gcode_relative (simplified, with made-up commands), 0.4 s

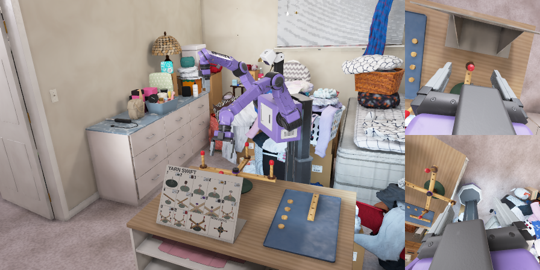R 497 -133 1338, 0 0 -100, 0 -100 0, 94. L 550 430 1097, 27 35 -90, 80 -61 0, 94. Base. Camera 904 1907 1770, -16 -92 -34, -98 20 -6

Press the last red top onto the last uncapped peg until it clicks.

M2
